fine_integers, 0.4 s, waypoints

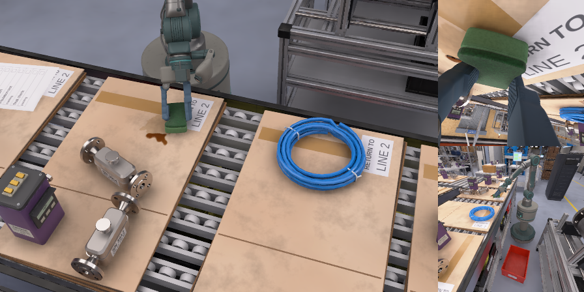R 481 -170 954, 64 -24 -73, 35 94 0, 47. Camera 1456 -448 1975, -61 23 -76, 42 91 -6
48113,-17047,95423,4253,23565,-1727,4705

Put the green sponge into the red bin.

52042,-17047,95347,4070,23578,-1503,4537
